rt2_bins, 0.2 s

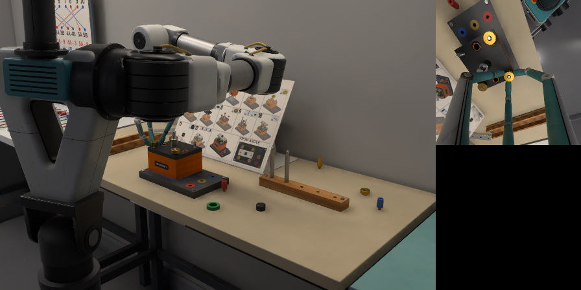R 496 73 115, 0 0 -100, -24 97 0, 23, tips 0 -17 199, 16 10 199, -16 9 199. Base. Camera -668 -609 532, 88 36 -31, 38 -92 -1

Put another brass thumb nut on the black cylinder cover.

0 128 128 129 129 128 208 218 128 128 128 129 129 128 128 128 128 128 128 128
